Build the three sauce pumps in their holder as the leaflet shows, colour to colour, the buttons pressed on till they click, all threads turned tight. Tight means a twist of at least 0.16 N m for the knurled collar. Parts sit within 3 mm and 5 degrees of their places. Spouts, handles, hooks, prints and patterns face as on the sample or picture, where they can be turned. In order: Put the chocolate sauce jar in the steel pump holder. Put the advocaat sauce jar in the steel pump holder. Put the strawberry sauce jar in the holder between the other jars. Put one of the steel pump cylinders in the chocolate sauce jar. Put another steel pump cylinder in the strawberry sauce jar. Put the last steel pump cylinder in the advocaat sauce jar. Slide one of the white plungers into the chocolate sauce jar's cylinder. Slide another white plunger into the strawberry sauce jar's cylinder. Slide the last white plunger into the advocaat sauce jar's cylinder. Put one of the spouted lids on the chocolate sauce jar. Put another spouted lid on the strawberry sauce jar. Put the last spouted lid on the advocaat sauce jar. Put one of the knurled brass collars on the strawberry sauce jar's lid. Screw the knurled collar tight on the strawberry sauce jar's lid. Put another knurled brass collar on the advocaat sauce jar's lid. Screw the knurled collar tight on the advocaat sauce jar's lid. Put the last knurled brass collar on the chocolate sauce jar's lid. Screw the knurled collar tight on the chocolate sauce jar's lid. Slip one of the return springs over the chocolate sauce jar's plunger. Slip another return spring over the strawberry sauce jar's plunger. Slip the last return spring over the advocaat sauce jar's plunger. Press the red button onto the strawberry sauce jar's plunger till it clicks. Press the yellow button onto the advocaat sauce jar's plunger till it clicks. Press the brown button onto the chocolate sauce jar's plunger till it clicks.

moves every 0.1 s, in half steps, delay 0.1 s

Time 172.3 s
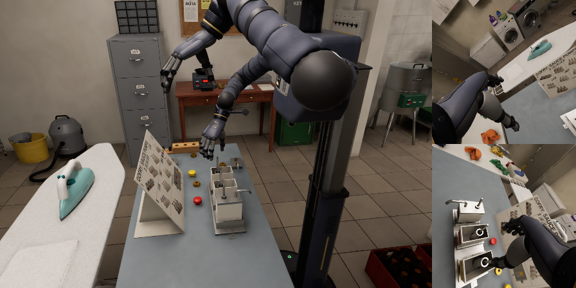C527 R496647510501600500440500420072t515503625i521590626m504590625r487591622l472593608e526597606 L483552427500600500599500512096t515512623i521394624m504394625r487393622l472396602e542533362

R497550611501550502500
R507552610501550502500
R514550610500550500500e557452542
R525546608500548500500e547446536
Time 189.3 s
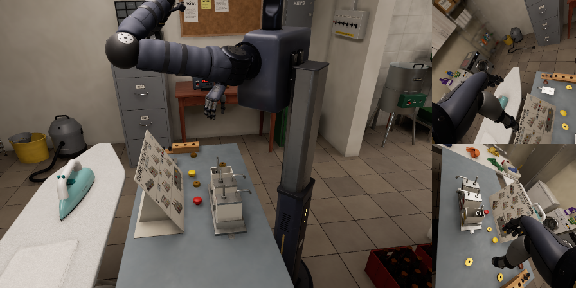C527 R499626566501600499446499416068t515505625i520588626m504588626r487589621l473589609e565584645 L438551534500600500581500442096t515512623i521394624m504394625r487393622l472396602e437533448

L490502500 B500500543
B500500551
L499500496 B501500558
R503498495 B500500565
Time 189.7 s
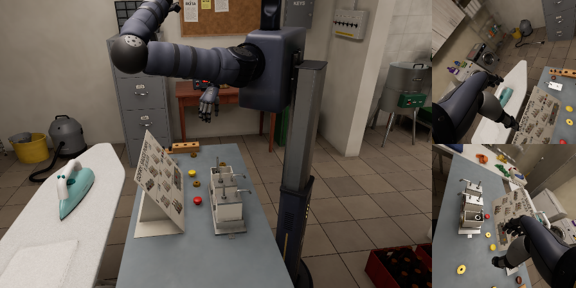C527 R491626558502600499458499409068t515505625i520588626m504588626r487589621l473589609e549584645 L435552518500600500589500453096t515512623i521394624m504394625r487393622l472396602e446533433

B500500571
B500500575
B500500578
B500500580
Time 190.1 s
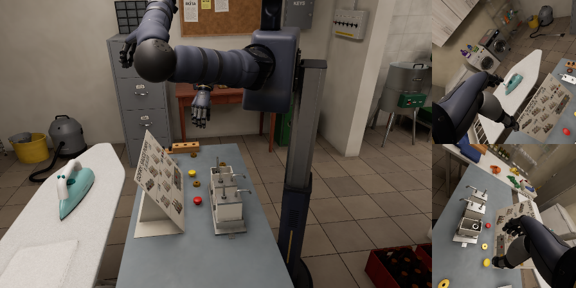C527 R484626542502600499478500402068t515505625i520588626m504588626r487589621l473589609e521584640 L438551490500600500596500474096t515512623i521394624m504394625r487393622l472396602e465533412

L502500499 B500500580
B500500578
B500500576
B500500572
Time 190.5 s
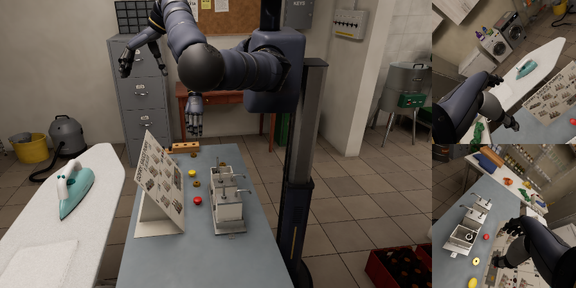C527 R479626523502600500502500400068t515505625i520588626m504588626r487589621l473589609e492584627 L447552462500600500600500498096t515512623i521394624m504394625r487393622l472396602e493533392

B500500566
B500500559
B500500552
L500500503 B500500544
